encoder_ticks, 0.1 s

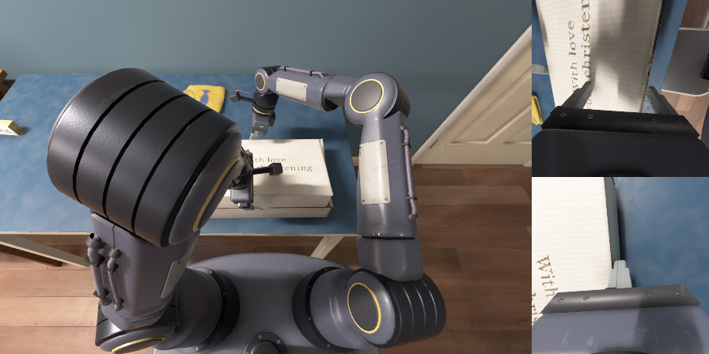R joints -7 72 24 58 -28 64 -57, 568 42 69, -14 26 -96, 99 3 -13, 0. L joints -73 44 -52 130 -125 -19 66, 357 43 118, 25 -14 -96, -97 -1 -25, 100. Torso joints 521. Base. Head 0 60. Camera 40 0 737, 49 0 -87, 0 -100 0
1972,2862,2324,2713,1724,2780,1394,0,1223,2554,1456,3532,630,1830,2804,100,521,0,0,2048,2048,2733

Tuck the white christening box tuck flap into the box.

1973,2862,2324,2712,1725,2781,1394,0,1214,2551,1454,3541,631,1829,2808,100,521,0,0,2048,2047,2733
